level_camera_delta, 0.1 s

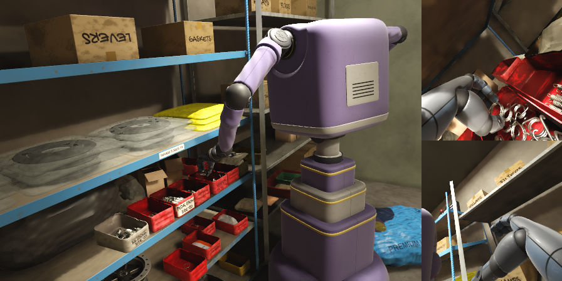R 598 107 1790, -79 6 -61, -51 -62 60, 83, tips 17 -11 104, 26 92 107, 7 92 107. L -70 522 1395, -27 94 20, 62 33 -71, 25, tips 17 -17 106, 26 -57 107, 7 -57 107. Camera 898, -2 26 96, 100 8 0

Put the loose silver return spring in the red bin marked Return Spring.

R500500500 L500504500499500500486t500492498i500505498m500503499
